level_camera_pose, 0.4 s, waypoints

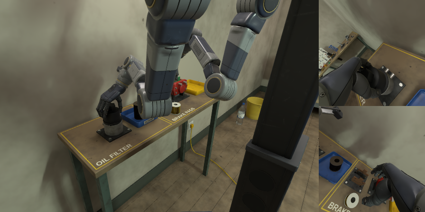R 54 278 931, 0 100 0, -73 0 68, 77, tips 15 1 125, 21 93 126, 4 93 126, -13 92 122, -28 94 108. L -218 391 724, 0 100 0, 86 0 51, 64, tips 16 -7 125, 21 -86 125, 3 -87 125, -13 -82 122, -27 -89 109. Base. Camera 496, 0 44 90, 100 0 0
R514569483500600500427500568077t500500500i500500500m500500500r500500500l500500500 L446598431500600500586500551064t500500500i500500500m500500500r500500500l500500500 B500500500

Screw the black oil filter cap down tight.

R513569483500600500427500568077t500499500 L446598430500600500594500466049t501469495i500520498m501512498r500503500l500503501
